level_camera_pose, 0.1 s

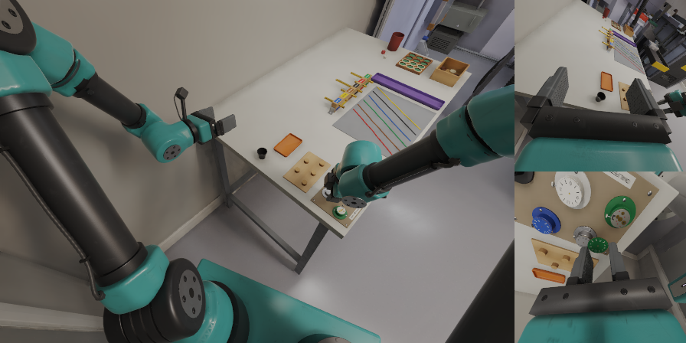R 234 627 364, -6 99 12, -17 11 -98, 28. L -111 485 546, 69 16 70, 72 -26 -65, 94. Camera 691, 0 81 58, 100 0 0
R558657341494599512483511402028 L472621386569516570572474435094

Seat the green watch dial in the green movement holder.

R559658336492600504496504400026
